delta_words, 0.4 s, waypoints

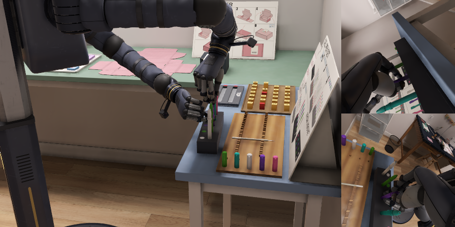R 108 485 1229, 0 100 0, -60 0 -80, 1, tips 15 38 124, 24 54 125, 6 56 126, -10 41 63, -21 39 57. L 102 549 1228, 93 26 -27, 28 -1 96, 0, tips 15 -36 124, 16 -56 125, 7 -45 62, -10 -43 56, -22 -42 51. Base. Camera 615, -2 39 92, 100 5 0

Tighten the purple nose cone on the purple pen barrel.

R right 1 near 1 cw 49 close 1t501512496i499496499m500495497r500500497l500500497 L right 2 tipaway 0 open 1t502483493i503517493m500500501r500501500l501501501 B500500500
